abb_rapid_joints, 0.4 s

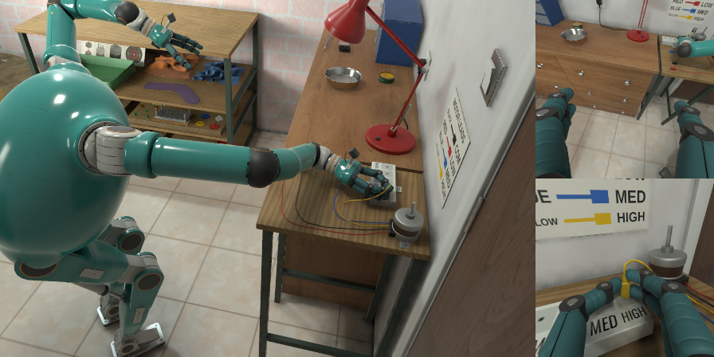R joints 105 66 -94 74 14 -90 -154, 710 -527 49, 46 -88 -11, -89 -46 -1, 4, tips 0 -11 145, 12 8 146, -12 11 146. L joints -1 110 60 138 -91 45 -49, 458 166 218, 66 -51 -55, -59 -81 3, 126, tips 0 75 145, 12 -74 147, -12 -74 147. Torso joints 320. Base. Camera -46 -1071 797, 42 64 -64, 85 -53 3
T_ROB_R: MoveAbsJ [104.6,65.9,-93.5,73.7,14.3,-89.8,-153.7], vmax, fine, tool0;
T_ROB_R: g_MoveTo 3.9;
T_ROB_R: Set_thumb [0.0,-11.2,144.8];
T_ROB_R: Set_index [11.5,8.4,146.2];
T_ROB_R: Set_middle [-11.5,11.3,146.3];
T_ROB_L: MoveAbsJ [-0.7,109.9,60.4,138.2,-90.9,45.3,-48.9], vmax, fine, tool0;
T_ROB_L: g_MoveTo 126.1;
T_ROB_L: Set_thumb [0.0,75.1,145.4];
T_ROB_L: Set_index [11.5,-74.0,146.6];
T_ROB_L: Set_middle [-11.5,-74.0,146.6];
Set_torso [319.7];
Set_base [0.0,0.0,0.0];

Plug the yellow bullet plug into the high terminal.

T_ROB_R: MoveAbsJ [104.9,66.5,-93.4,74.4,15.2,-89.6,-154.6], vmax, fine, tool0;
T_ROB_R: g_MoveTo 0.0;
T_ROB_R: Set_thumb [0.0,15.4,129.3];
T_ROB_R: Set_index [11.5,-12.4,135.4];
T_ROB_R: Set_middle [-11.5,-10.4,136.3];
T_ROB_L: MoveAbsJ [-0.6,110.1,60.5,138.1,-90.8,45.4,-48.8], vmax, fine, tool0;
Set_base [-0.1,0.1,0.0];
